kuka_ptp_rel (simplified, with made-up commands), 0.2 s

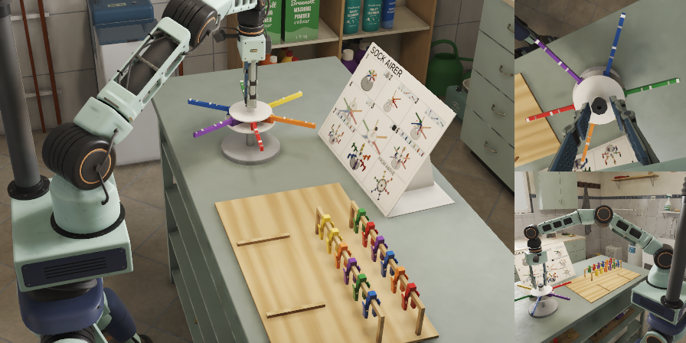R joints -30 55 29 57 -24 74 -118, 501 443 1017, -1 0 -100, 13 99 0, 42. Torso joints 407. Base. Camera 3 -1294 1980, 24 80 -55, 96 -28 0

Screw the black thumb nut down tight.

PTP_REL {A1 1.15, A2 0.91, A3 3.06, A4 -0.54, A5 -2.70, A6 0.99, A7 -15.39}
